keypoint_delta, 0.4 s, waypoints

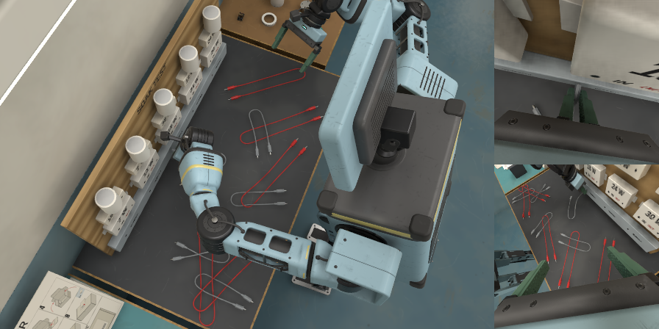R 144 1154 809, -45 78 -43, -69 0 73, 110. L -215 1373 584, -43 88 20, 40 -2 92, 11. Base. Camera 1446, 1 93 36, 100 -1 0

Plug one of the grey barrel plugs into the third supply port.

R500500500 L503499499497502488506502508 B500500500
